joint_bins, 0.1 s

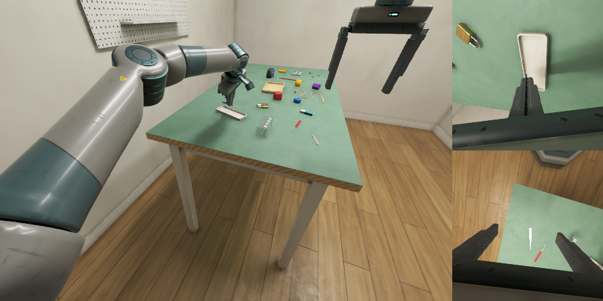R joints 130 18 -118 56 -52 100 -148, 697 -192 237, 0 0 -100, 0 100 0, 128. L joints 109 12 -119 47 -89 64 -75, 928 212 61, 53 20 -82, -81 41 -42, 2. Torso joints 450. Camera 140 22 389, 77 20 -60, 25 -97 0

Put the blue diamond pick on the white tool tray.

128 128 128 128 128 128 128 255 127 129 127 131 127 127 131 0 128
